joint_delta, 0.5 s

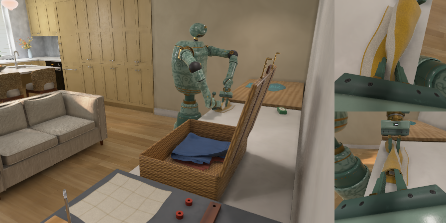R joints 80 51 -144 81 6 64 171, 358 -234 834, 0 92 -39, 97 9 23, 25. L joints 94 -9 -144 86 90 -17 15, 375 -76 805, 0 -38 -93, -100 -1 0, 23. Torso joints 379. Base. Camera 939 -2135 1405, -47 83 -30, 87 49 -1

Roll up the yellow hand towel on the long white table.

R500534517478438544517500 L502500500501499500501499 T499 B500500500
